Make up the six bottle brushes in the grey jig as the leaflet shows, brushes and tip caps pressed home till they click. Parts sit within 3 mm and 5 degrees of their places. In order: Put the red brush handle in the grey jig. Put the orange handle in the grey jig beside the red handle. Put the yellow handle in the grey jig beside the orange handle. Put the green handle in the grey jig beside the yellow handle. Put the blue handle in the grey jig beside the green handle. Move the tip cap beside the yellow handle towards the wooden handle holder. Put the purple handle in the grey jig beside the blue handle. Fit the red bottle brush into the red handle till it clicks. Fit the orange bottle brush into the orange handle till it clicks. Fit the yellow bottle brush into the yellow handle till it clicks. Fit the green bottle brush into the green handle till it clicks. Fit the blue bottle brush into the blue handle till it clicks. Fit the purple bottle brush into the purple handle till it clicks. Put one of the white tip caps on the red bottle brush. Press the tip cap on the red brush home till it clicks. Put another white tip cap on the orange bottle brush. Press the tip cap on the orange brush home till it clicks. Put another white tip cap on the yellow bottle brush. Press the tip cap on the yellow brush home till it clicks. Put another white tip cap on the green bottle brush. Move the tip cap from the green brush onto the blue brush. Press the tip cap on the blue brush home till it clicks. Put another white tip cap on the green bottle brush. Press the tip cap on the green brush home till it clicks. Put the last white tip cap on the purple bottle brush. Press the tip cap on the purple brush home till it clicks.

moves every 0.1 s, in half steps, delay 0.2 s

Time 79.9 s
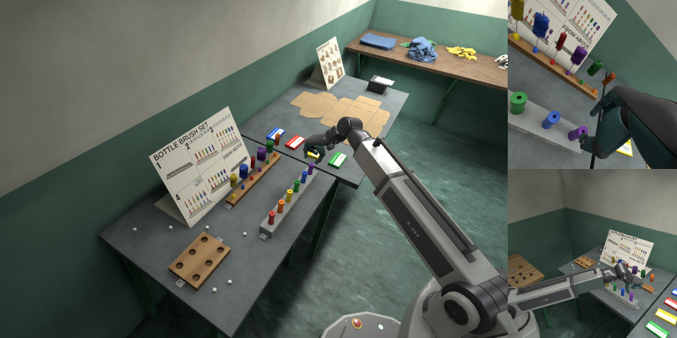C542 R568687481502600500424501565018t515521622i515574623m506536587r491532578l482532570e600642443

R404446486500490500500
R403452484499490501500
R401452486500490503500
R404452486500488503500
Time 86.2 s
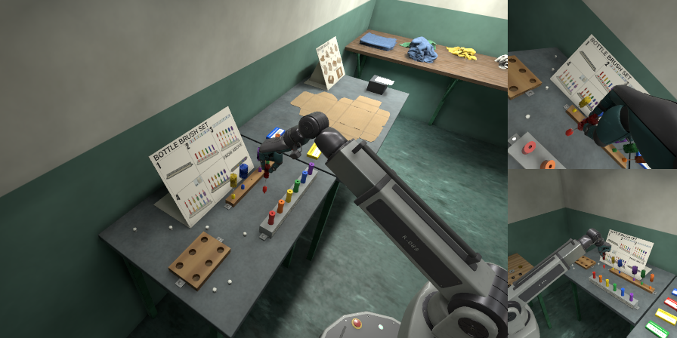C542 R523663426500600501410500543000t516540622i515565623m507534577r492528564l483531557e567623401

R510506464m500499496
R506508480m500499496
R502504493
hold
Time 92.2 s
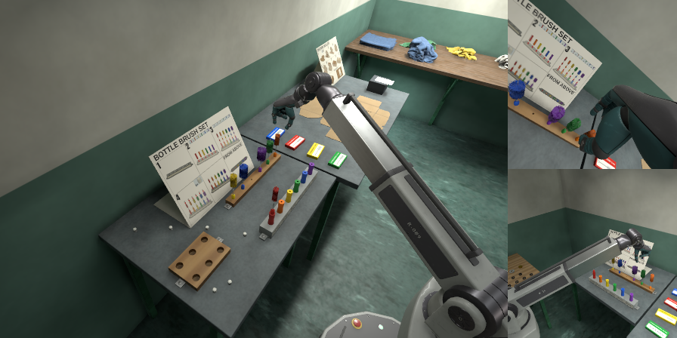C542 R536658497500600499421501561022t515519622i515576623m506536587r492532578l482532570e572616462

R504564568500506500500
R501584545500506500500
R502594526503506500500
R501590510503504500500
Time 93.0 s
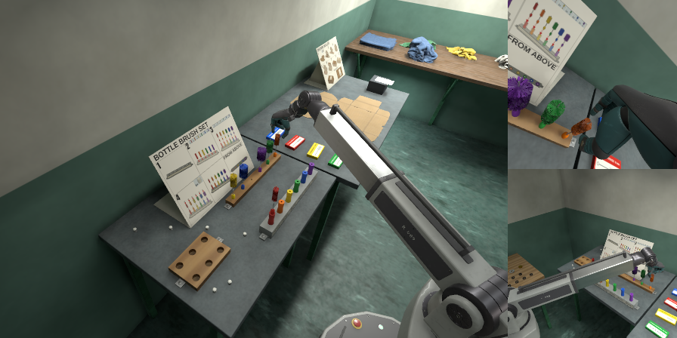C542 R538688514500600499426500567022t515519622i515576623m506536587r492532578l482532570e572642476

hold
hold
hold
hold
hold
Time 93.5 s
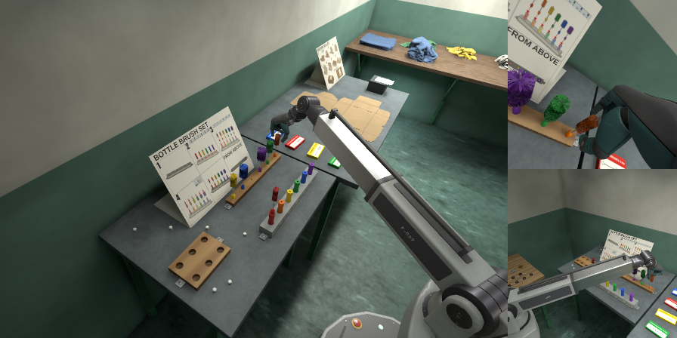C542 R538690514500600500426500567022t515519622i515576623m506536587r492532578l482532570e572644476

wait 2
Rt500502500i499497500
Rt500504500i499495500
Ri500495500
Rt500504500i500493500
Rt500504500i501493499
Rt500504500
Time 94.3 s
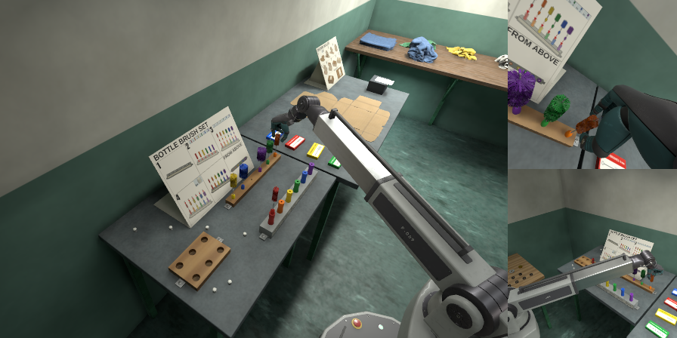C542 R538690514500600500426500567015t515523622i515570623m506536587r492532578l482532570e572644476

Rt500504500i501496500
Rt500504500i500501500
Rt500504500
Rt500505500i500498500
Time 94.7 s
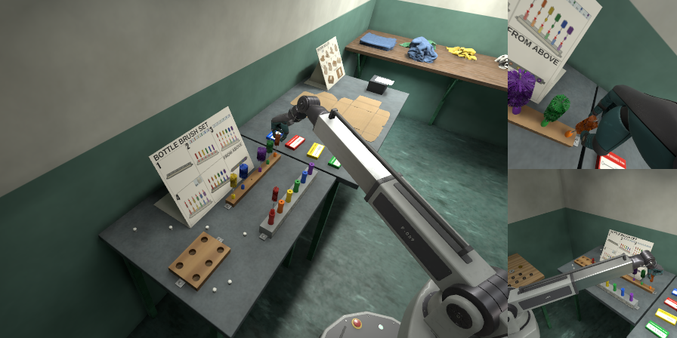C542 R538690514500600500426500567008t515527622i516565623m506536587r492532578l482532570e572644476

Rt500505500i500495499
Rt500505500
Rt500504498i500496499
Rt501515495i502486497m500499497r500499496l500500498
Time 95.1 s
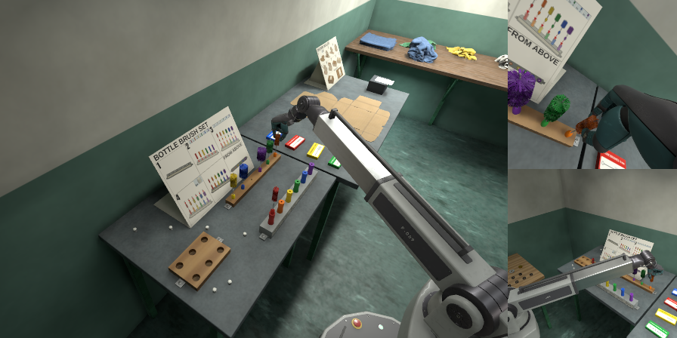C542 R538690514500600500426500567004t515531622i516564622m506536587r492532578l482532570e572644476

Rt503523490i504476493m500498496l501499496
Rt504525489i505473491m500498496r500499496
R500488500t504528488i505473490m500498496r500499496l502499496
R500470500t504529487m500498496r500499496l501500496
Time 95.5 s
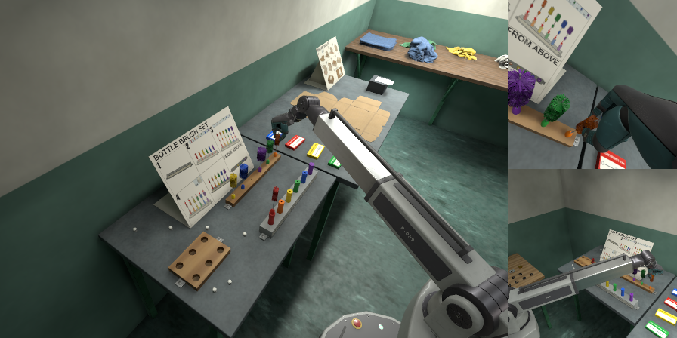C542 R538690514500600500426500567001t515532622i516561622m506534584r492531575l483531567e572644476

R499452490m501499496r500499496l501500496
R498436469m501499496r500499496l501499496
R500434442m500499496r500499496l501500496
R502450421m500499496r500499496
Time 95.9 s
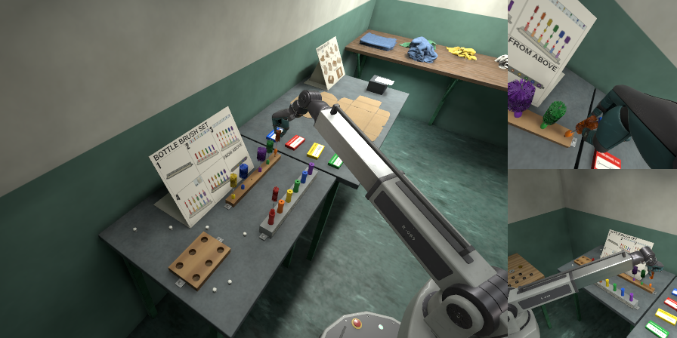C542 R538680511500600500426500567000t514532622i516561622m507533579r492530571l484531562e572635473

R503466407m500499496r500499496l500500497
R503476401m500499496r500499496l500500498
R502484400
R500486398m500500497r500500497
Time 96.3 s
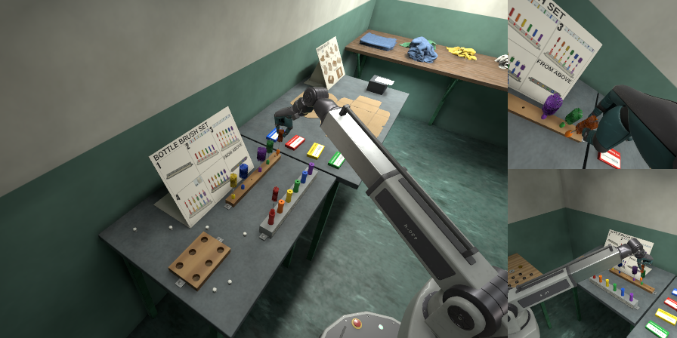C542 R538671491500600500426500567000t514532622i516561622m507532574r492529567l484531558e574628454

R499486400
R499484400
R499484400t505528487m500501498r500501497
R495484398
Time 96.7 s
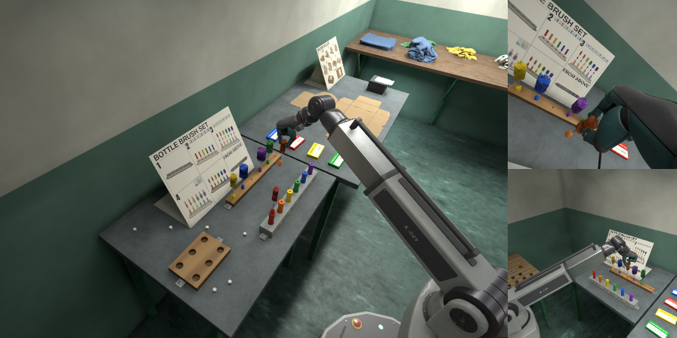C542 R539667468500600500426500567000t514532622i516561622m507532571r492528565l483531557e575626433

R493484399
R492484401
R493486408
R493492419
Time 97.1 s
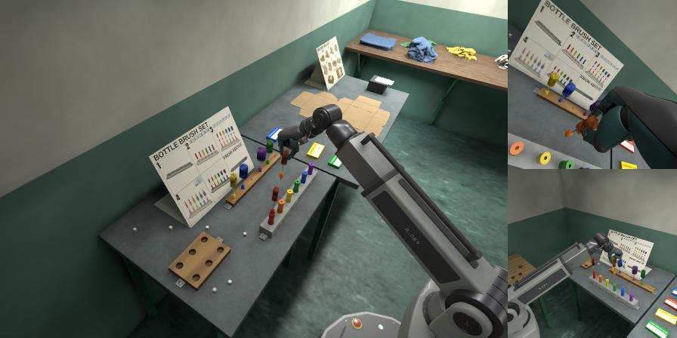C542 R537664446500600500426500567000t515532622i516561622m507532570r493529564l483531556e575623412

R493498438
R496506457
R496508479
R497504491
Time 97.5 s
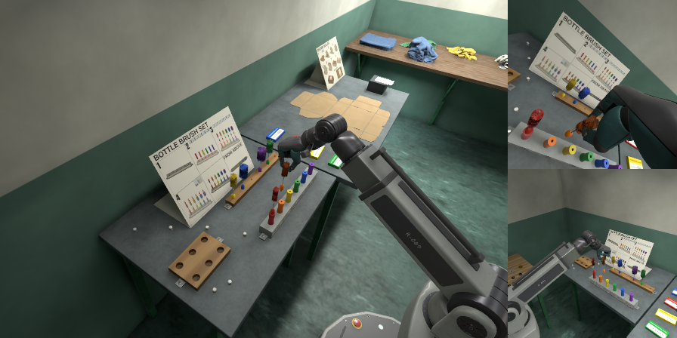C542 R536663431500600500426500567000t515532622i516561622m507532570r493529564l483531556e576623399

hold
hold
hold
hold
hold
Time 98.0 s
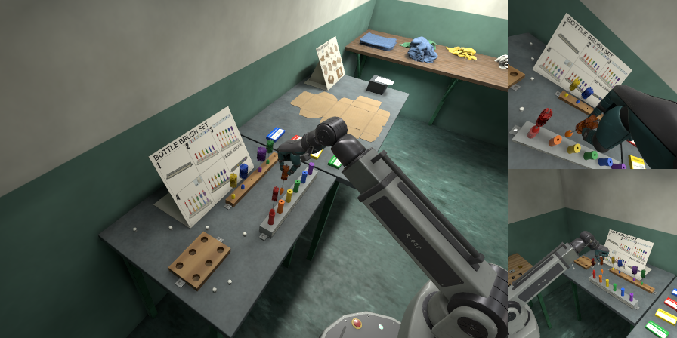C542 R536663430500600500426500567000t515532622i516561622m507532570r493529564l483531556e575624398

R498502504
hold
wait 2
R503510483499500499500
R507520469499500496500
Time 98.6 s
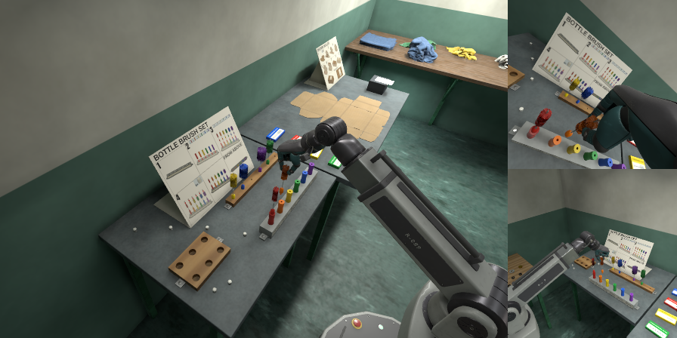C542 R536664430500600500426500567000t515532622i516561622m507532570r493529564l483531556e575624398

R505520482
R500516500499500499500
R498514507
R498512507
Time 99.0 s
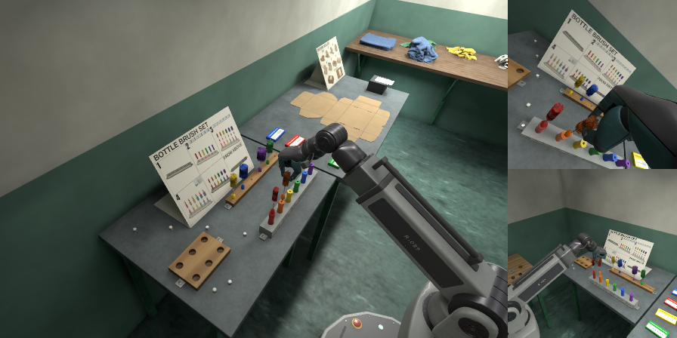C542 R537668426502600499426502567000t515532622i516561622m507532570r493529564l483531556e576627395

R498510504
R499508501
hold
hold
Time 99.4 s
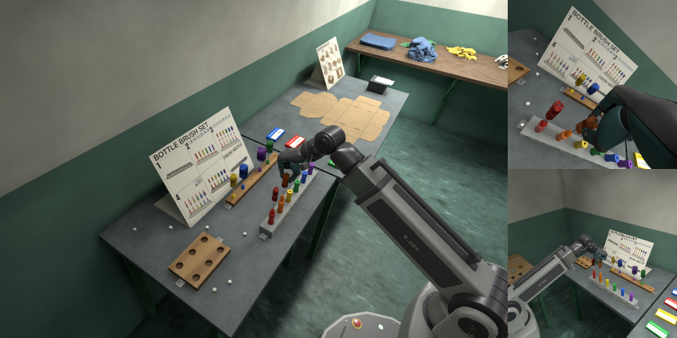C542 R537670427502600499426502567000t515532622i516561622m507532570r493529564l483531556e576629395

hold
R499508501t507537480i507466485
R499514501t507539478i507464483
R500520503t507539477i507463482
R500522503i508463482
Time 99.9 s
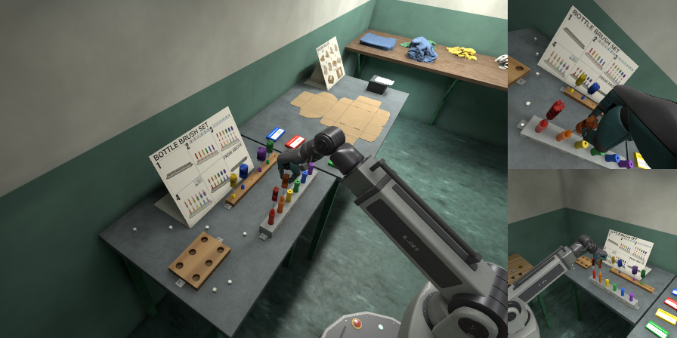C542 R537671426502600499426502567000t515533622i516561622m507532570r493529564l483531556e576630395

R500520500
R499520501t505537479i507461481
hold
hold
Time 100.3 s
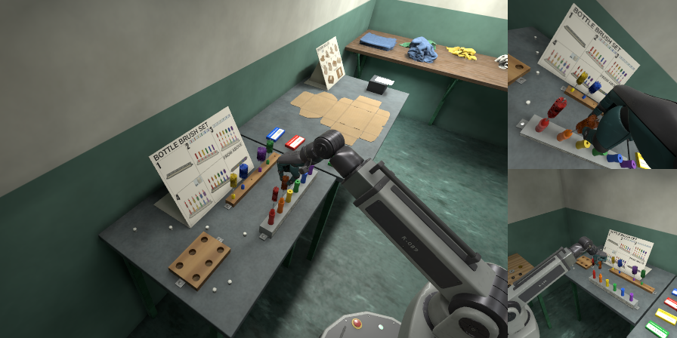C542 R537673426501600499426502567000t515534621i516562622m507533570r493529564l483531556e576631395

hold
R501510501t504529486i505470488r499500499
R501502501t501511496i501489497r500500499
Rt500499500i500501500r501500500l501500500
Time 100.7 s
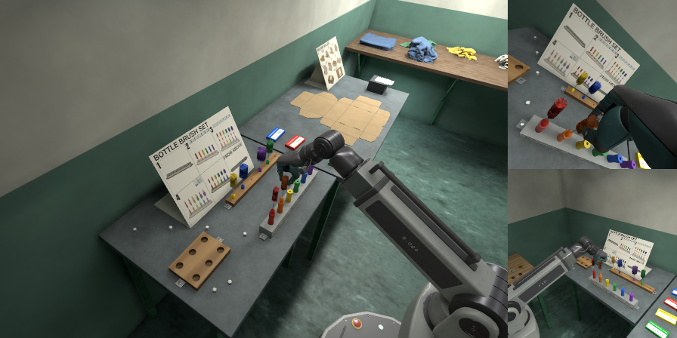C542 R537673427501600499426502567000t515533621i516562622m507532570r493529564l483531556e576631395

Rr501500500l501500500
Rr500500499l500500501
R499502501t501500500i500501500r499500500l499500500
R499500501t500498499i499502500
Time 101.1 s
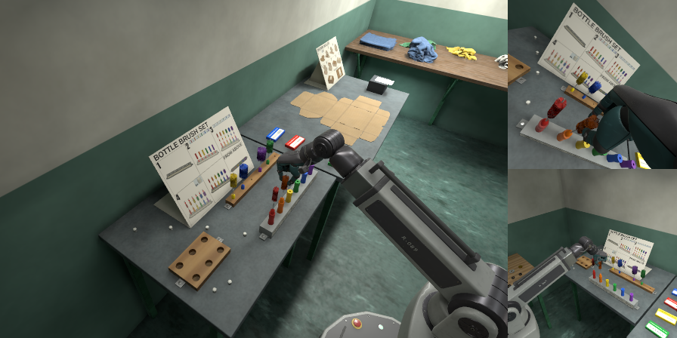C542 R537673427502600499426502567002t515531622i516564622m507533570r493529564l484531556e576631395

R499496501t500493500i499506501m500500504r499500503l500500503
R500480503t500490500i499510501m500500507l500500506
R500460503t500489500i499511500m500502512r499501509l500501510
R497436503500498500500t500492501i500508500m500502507l500500506
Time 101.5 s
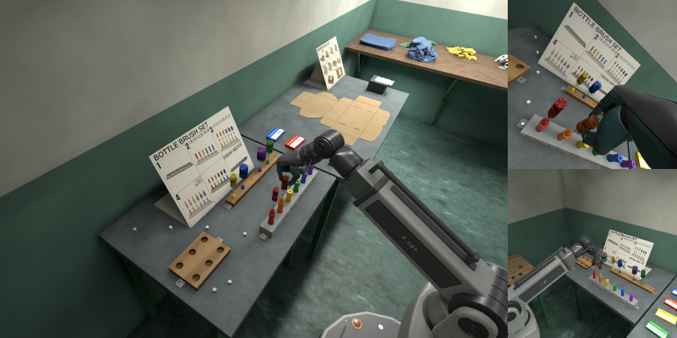C542 R537672427502600499426502567008t515527621i515568623m507532572r492529566l483531558e576630395

R490418504500494500500m500501505r499502506l500500506
R471422510500492500500m499501503r500501503l500500505
R451438518500492500500r500501503
R428468526499490501500m500501503r500501503
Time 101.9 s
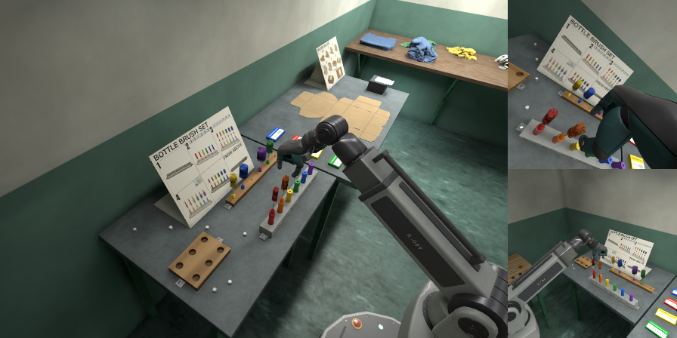C542 R535657427502600499424502565023t515518622i515577623m507534581r491530574l482531566e573616398

R414500531499488501500m500501503l500501502
R407514538501488501500m500501503r500500501
R405518539501488501500m500501503l500501501
R408528540500488503500m500501502l500501501
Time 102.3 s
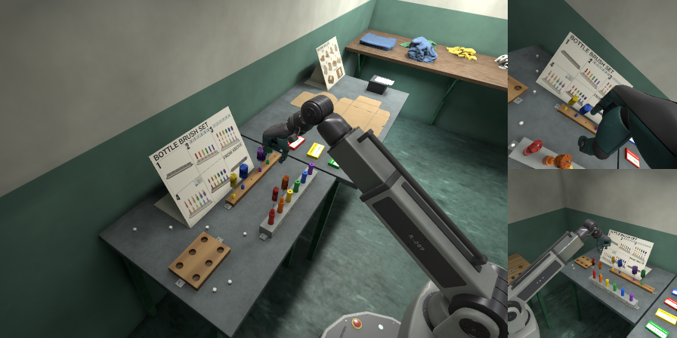C542 R519651433502600499419502559024t515518622i515578623m506535585r491532578l482531569e557612407

R415540541501488504500
R430562536503488503500
R447582525501488501500
R464594517500488503500
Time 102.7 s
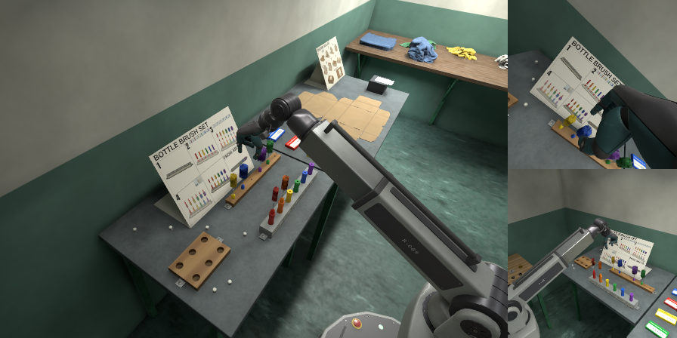C542 R500658442501600499414502551024t515518622i515578623m506536587r491531578l482532570e541619417

R480598511500490503500
R491590505501494501500
R499576501501496501500
R501556501
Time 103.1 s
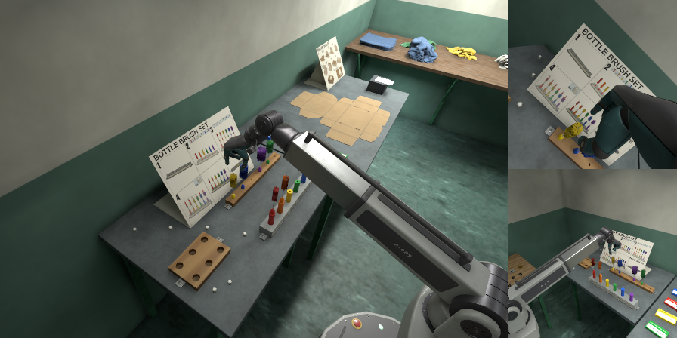C542 R492679445501600499410501544024t515518622i515578623m506536587r491531578l482532570e537636421

R501536501
R501520501
hold
hold
